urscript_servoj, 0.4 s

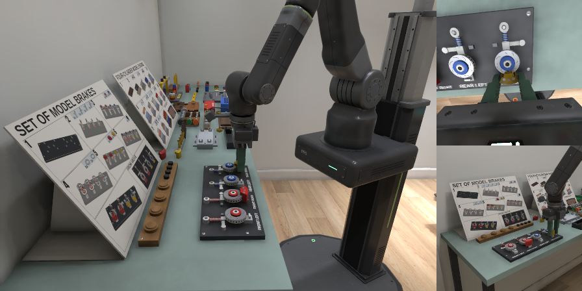R joints -5 40 109 0 31 29, 445 -31 37, 1 0 -100, -41 -91 -1, 32. Torso joints 472. Base. Camera 825 612 405, -40 -83 -38, -90 43 0
servoj([-0.0861, 0.6944, 1.9031, 0.0064, 0.5374, 0.5082])
rq_move(182)
set_torso([0.472])
set_base([0.000, 0.000, 0.0000])

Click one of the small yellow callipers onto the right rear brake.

servoj([-0.0869, 0.6825, 1.9000, 0.0051, 0.5605, 0.5102])
rq_move(253)
